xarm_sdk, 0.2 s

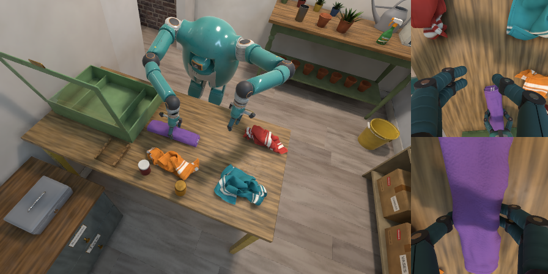R 590 22 30, -1 1 -100, -100 -6 1, 58, tips 0 -44 145, 12 32 146, -12 31 147. L 542 327 204, 0 0 -100, 99 -16 0, 40, tips 0 29 145, 12 -28 147, -12 -28 147. Base. Camera 1237 367 1021, -56 -14 -81, -36 93 9
right.set_servo_cartesian([590.2, 21.7, 29.7, 179.7, 0.6, -86.4])
right.set_gripper_position(394)
right.move_thumb(0.0, -43.7, 145.1)
right.move_index(11.5, 32.1, 145.7)
right.move_middle(-11.5, 31.4, 146.8)
left.set_servo_cartesian([541.9, 326.6, 203.8, 179.7, 0.2, 80.6])
left.set_gripper_position(270)
left.move_thumb(0.0, 29.1, 145.4)
left.move_index(11.5, -28.1, 146.6)
left.move_middle(-11.5, -27.8, 146.5)
base.move(0.0, 0.0, 0.0)

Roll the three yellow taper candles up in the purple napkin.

right.set_servo_cartesian([589.0, 21.4, 37.9, 179.6, 0.5, -86.4])
right.set_gripper_position(225)
right.move_thumb(0.0, -30.6, 144.1)
right.move_index(11.5, 22.9, 144.1)
right.move_middle(-11.5, 19.4, 144.4)
left.set_servo_cartesian([542.0, 326.6, 203.6, 179.7, 0.2, 80.6])
left.set_gripper_position(271)
left.move_thumb(0.0, 29.2, 145.4)
left.move_index(11.5, -28.2, 146.5)
left.move_middle(-11.5, -27.9, 146.5)
base.move(-0.1, 0.0, 0.0)
